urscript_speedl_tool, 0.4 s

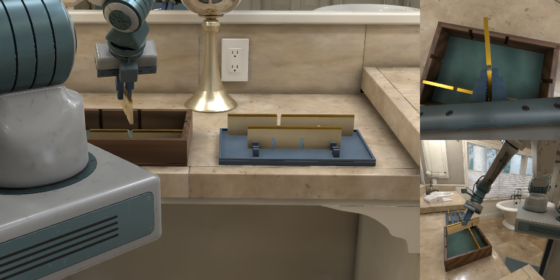R -171 341 1232, -14 83 54, 97 -1 26, 5. Base. Camera 463, 0 34 94, 100 0 0

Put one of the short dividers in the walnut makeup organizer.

speedl(in_tool([0.031, -0.127, 0.047, -0.34, 0.00, 0.49]), a=5)
rq_move(255)
set_base([0.000, 0.000, 0.000])
